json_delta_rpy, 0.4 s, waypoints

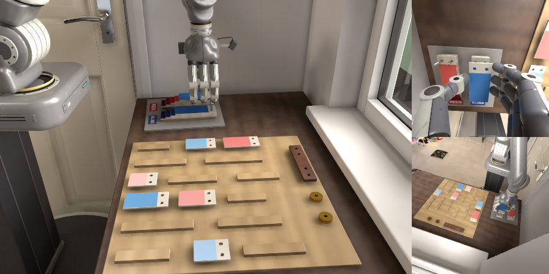R 487 180 93, 0 -1 -100, 13 -99 1, 46, tips 0 -36 176, 30 33 178, 0 34 178, -30 34 178. Camera 549 -877 548, -5 86 -50, 100 4 -2

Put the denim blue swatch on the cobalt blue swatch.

{"arm": {"position": {"x": 0.0, "y": 0.2, "z": -8.0}, "rotation": {"roll": -0.1, "pitch": 0.3, "yaw": -0.3}, "grip": 0.21, "thumb": {"thumb_x": 0.0, "thumb_y": 3.5, "thumb_z": -0.3}, "index": {"index_x": 0.0, "index_y": -2.1, "index_z": -0.7}, "middle": {"middle_x": 0.0, "middle_y": -2.3, "middle_z": -0.3}, "ring": {"ring_x": 0.0, "ring_y": -2.3, "ring_z": -0.3}}}
